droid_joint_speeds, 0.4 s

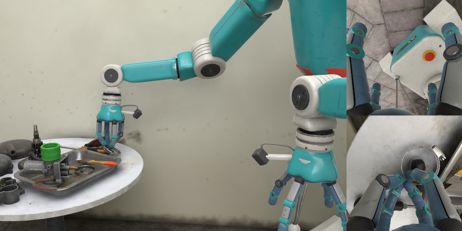R joints 7 45 31 66 51 -80 -27, 324 -689 31, 14 6 -99, 97 -20 13, 0, tips 0 -5 123, 10 0 122, 0 6 121, -7 0 123. L joints 77 10 -92 99 -124 81 21, 288 -40 67, 0 1 -100, 0 -100 -1, 126, tips 0 73 123, 73 0 123, 0 -73 123, -73 0 123. Torso joints 114. Camera 831 261 396, -60 -76 -25, -78 62 0

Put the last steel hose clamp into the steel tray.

[0.00, 0.00, 0.00, 0.01, 0.00, -0.01, 0.01, 1.00, 0.000, 0.000, 0.000, 0.000, 0.000, 0.000, 0.000, 0.000, 0.000, 0.000, 0.000, 0.000, 0.00, 0.00, 0.00, 0.00, 0.00, 0.00, 0.00, 0.00, 0.000, 0.000, 0.000, 0.000, 0.000, 0.000, 0.000, 0.000, 0.000, 0.000, 0.000, 0.000, 0.000]
